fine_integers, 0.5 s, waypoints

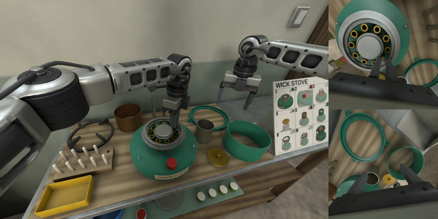R 502 -356 183, 0 0 -100, -59 -81 0, 90. L 478 -114 142, 0 0 -100, 80 -60 0, 17. Base. Camera 127 -15 453, 81 -14 -58, -17 -99 0
50241,-35580,18315,29871,-9714,48,9000,47846,-11426,14165,-28068,-14045,5,1665,0,0,0

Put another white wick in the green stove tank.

50250,-35578,18280,29914,-9489,-9,9000,46516,-6042,16891,-28135,-13913,18,1666,-45,-5,1
